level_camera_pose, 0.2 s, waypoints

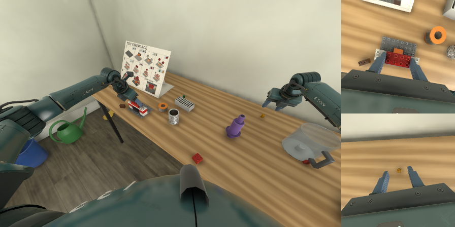R 534 415 465, 17 92 34, 89 0 -46, 51. L -198 426 520, 24 92 32, 79 1 -61, 63. Base. Camera 500, 0 71 71, 100 0 0
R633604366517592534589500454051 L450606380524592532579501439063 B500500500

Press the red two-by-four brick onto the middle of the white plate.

R633604366517592534589500455051 L450607380523592531579501439084 B500499500
